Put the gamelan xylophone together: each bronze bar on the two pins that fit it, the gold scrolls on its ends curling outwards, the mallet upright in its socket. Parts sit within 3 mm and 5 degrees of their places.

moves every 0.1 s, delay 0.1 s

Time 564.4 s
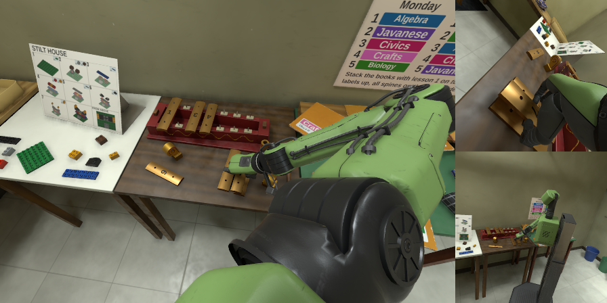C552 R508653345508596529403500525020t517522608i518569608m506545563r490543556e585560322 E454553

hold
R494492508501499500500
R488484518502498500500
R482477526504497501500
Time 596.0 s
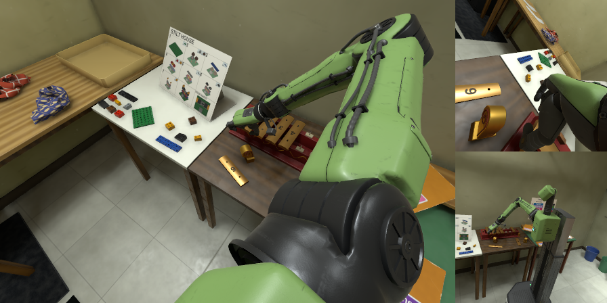C552 R512642386507597522404500529031t516515607i516579608m506543574r490540566e567539339 E454553

B476498528
R500501502 B490498510
R501502502
hold
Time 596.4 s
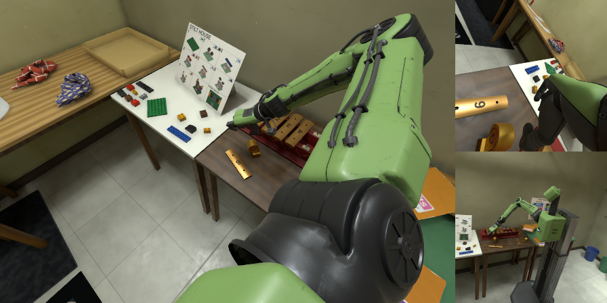C552 R512642386506597522404500529031t516515607i516579608m506543574r490540566e566539339 E454553

hold
hold
hold
hold
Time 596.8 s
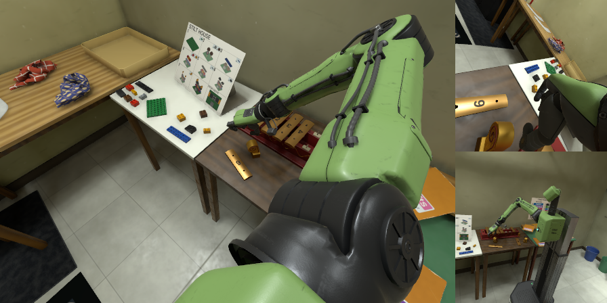C552 R512642386506597522404500529031t516515607i516579608m506543574r490540566e567539338 E454553

hold
R498500496500495500500t500502500i500498500 B500500500
R497501491500490500500t500505499i500495499m500500498r500500498
R496501488501486500500t500502500i500498500m500501500r500501500
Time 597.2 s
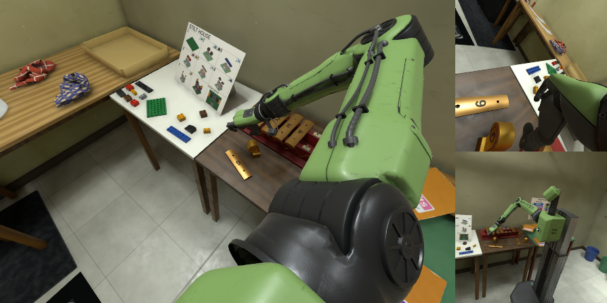C552 R512642385506597522403500524029t516516607i516578608m506543574r490540566e567540338 E454553

R495501486501484500500t500499500m500500501r500500501
R495501485501483500500t500498500i500502500
R496502485501483499500i500501500
R496501484501482500500
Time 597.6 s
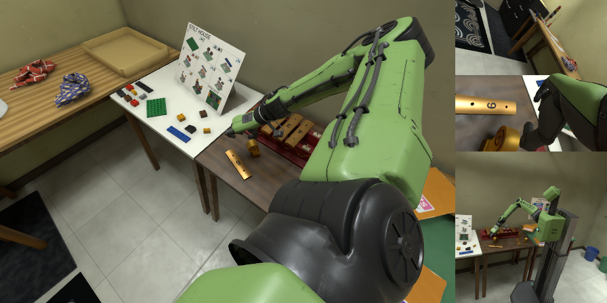C552 R510643379500597524400500501028t516517607i516577607m506543574r490540566e568540338 E454553

R495500484501482500500
R496500484501482500500
R496501484501482500500
R497501485501483500500
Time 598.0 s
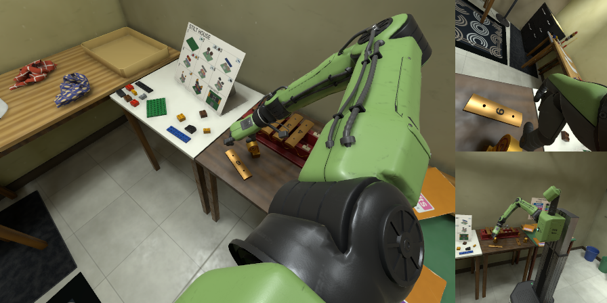C552 R508643373494597525403500474028t516517607i516577607m506543575r490540566e566539339 E454553

R497500486501484501500
R497500488501486501500
R498500490501490500500
R499500494500494500500
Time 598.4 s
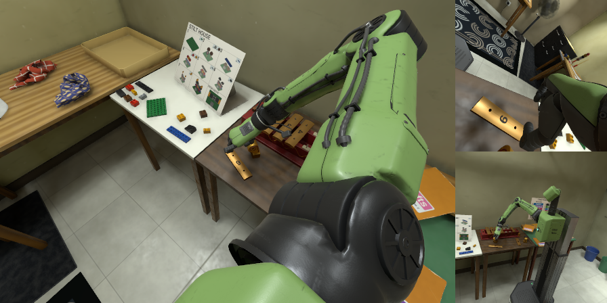C552 R506644367487596525411500454028t516517607i516577607m506543575r490540566e564538340 E454553

hold
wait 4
R500500501
hold
hold
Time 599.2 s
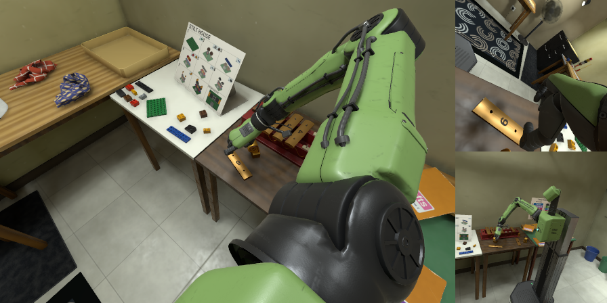C552 R506644366486596525413500451028t516517607i516577607m506543575r490540566e563538340 E454553

hold
R499498501
R498497502500500501500
hold
hold
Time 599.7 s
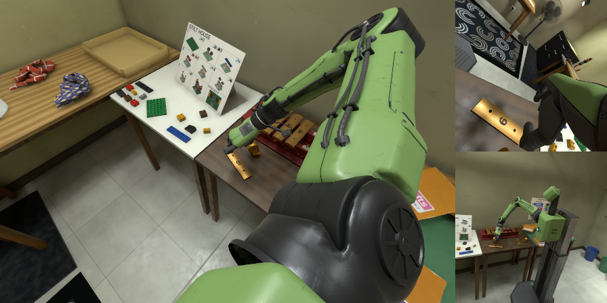C552 R506643367486596525413500451028t516517607i516577607m506543575r490540566e563538340 E454553

hold
R499502500
R499507500e500507500
R500514500e500514500
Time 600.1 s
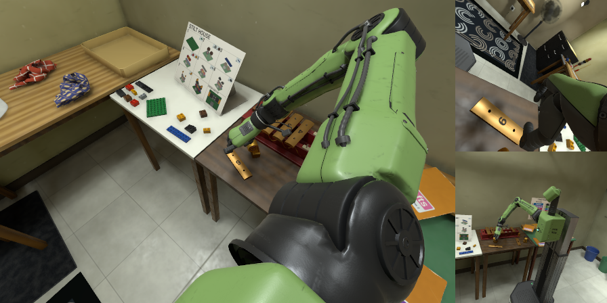C552 R506643367486596525413500451028t516517607i516577607m506543575r490540566e563537340 E454553

R500522500e501520500
R500528500e501523500
R499528500500500500500e501524500
R498526501e500523500
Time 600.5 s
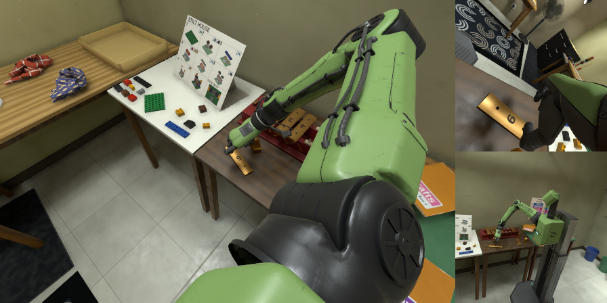C552 R506644366486596526413501451028t516517607i516577607m506543575r490540566e563537340 E454553

R498526501e500523500
R498526501e500523500
R498524501e500522500
R498523502e500522500
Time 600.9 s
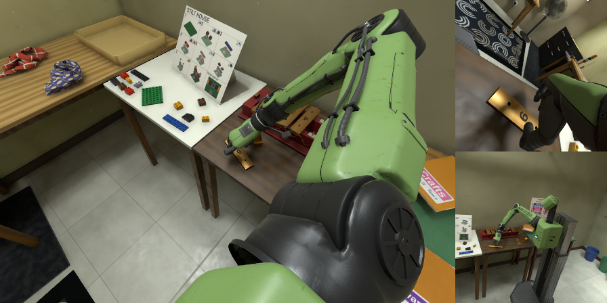C552 R506644366487596526413501451028t516517607i516577607m506543575r490540566e563537340 E454553

R499519502e500521500
R499512501e500514500
hold
hold
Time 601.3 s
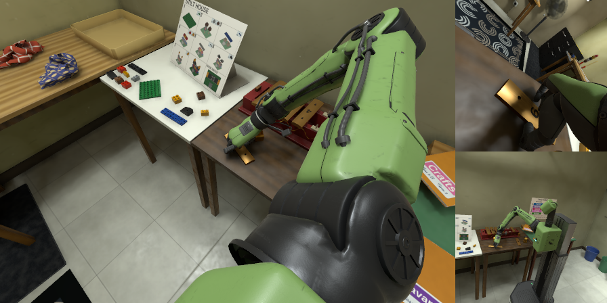C553 R506643367486596525413500451028t516517607i516577607m506543575r490540566e563538340 E454553

hold
hold
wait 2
R500502500
R500503500
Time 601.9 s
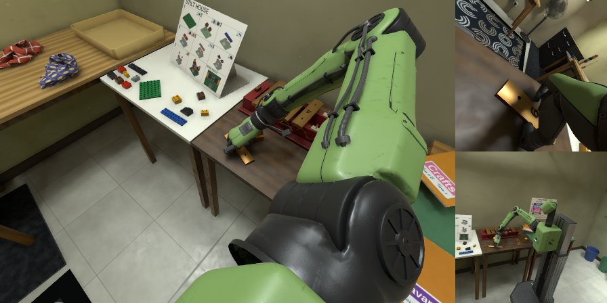C552 R506643367486596525413500451028t516517607i516577607m506543575r490540566e563538340 E454553

hold
hold
R500502500
R500503500
R500504500i500501501
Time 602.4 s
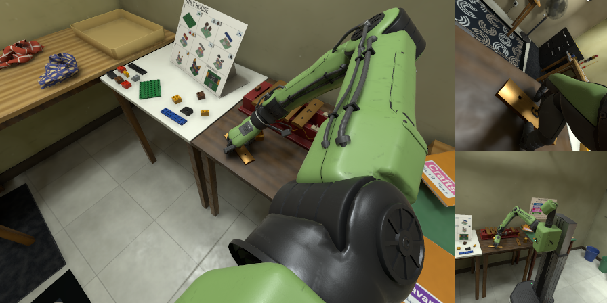C552 R505643367486596525413500451028t516517607i516576607m506543575r490540566e563538340 E454553

Rt501500500i500501502
R501504500
hold
Ri499502502
hold
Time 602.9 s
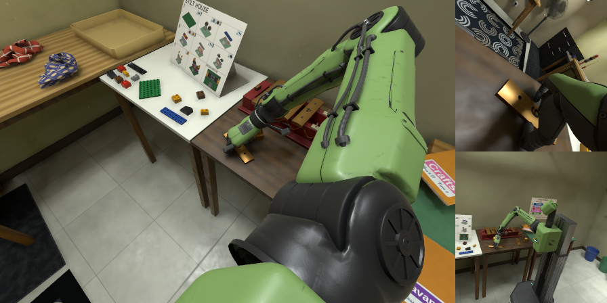C552 R505642367486596525413500451028t516517606i516576606m506543575r490540566e563537341 E454553

Ri499503503
R500504499
R498504498501501500500
R497504497501501499500i499504503
R496504497501500499500i499506504
R496504496501500499500
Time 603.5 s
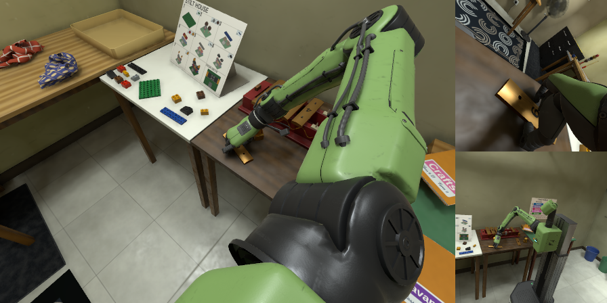C552 R504642367487596526413501451026t516517606i517573606m506543575r490540566e562537341 E454553

R496504496i498509504
R498504496i498511504
Ri498512505
R503504499i498512505
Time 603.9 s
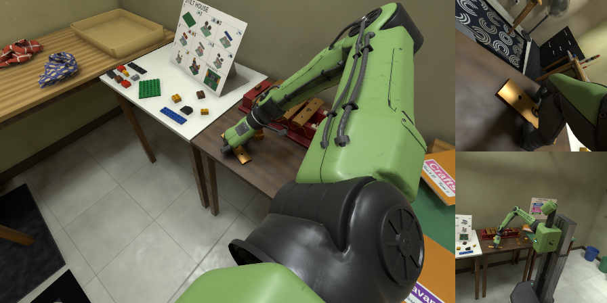C552 R502641366487595527413502451026t516517607i517573606m506543575r490540566e561536341 E454553

R505504501499500500500i498513505
R505504501t501499501
Ri498511504
R502504500501501499500i498511504
